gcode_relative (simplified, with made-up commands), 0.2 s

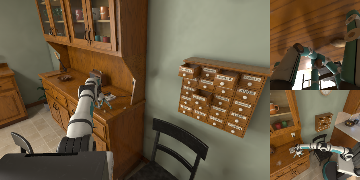R 807 86 20, 1 0 -100, -87 49 -1, 0, tips 0 -5 133, 101 -33 139, 5 7 135, -4 6 134, -100 -33 139. Camera -329 -195 709, 91 -3 -42, -3 -100 0

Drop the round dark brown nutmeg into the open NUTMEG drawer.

G91 G1 X-0.8 Y-0.1 Z-3.0
M100 (thumb) 0.0 -0.9 1.1
M100 (index) -1.2 0.4 0.8
M100 (middle) 1.6 1.1 0.1
M100 (ring) -1.5 0.9 0.6
M100 (little) 2.1 0.3 0.8
